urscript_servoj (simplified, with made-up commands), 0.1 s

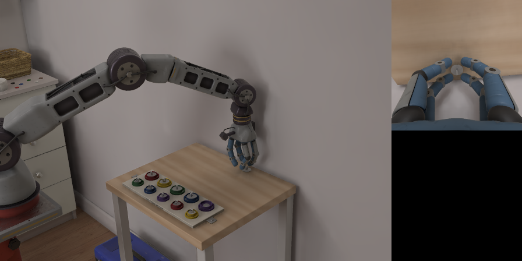R joints 26 60 55 0 64 -112, 969 -331 838, 1 0 -100, 8 100 0, 16, tips 18 -16 146, 18 16 147, -18 16 146, -18 -15 146. Torso joints 357. Base. Camera -122 -1353 1634, 60 69 -41, 74 -67 -5
servoj([0.4601, 1.0492, 0.9630, 0.0039, 1.1219, -1.9520])
rq_move(223)
set_thumb([0.018, -0.016, 0.146])
set_index([0.018, 0.016, 0.147])
set_middle([-0.018, 0.016, 0.146])
set_ring([-0.018, -0.015, 0.146])
set_torso([0.357])
set_base([0.000, 0.000, 0.0000])

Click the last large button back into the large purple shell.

servoj([0.4602, 1.0678, 0.9712, 0.0041, 1.0945, -1.9525])
rq_move(241)
set_thumb([0.018, -0.011, 0.146])
set_index([0.018, 0.010, 0.147])
set_middle([-0.018, 0.011, 0.146])
set_ring([-0.018, -0.011, 0.146])
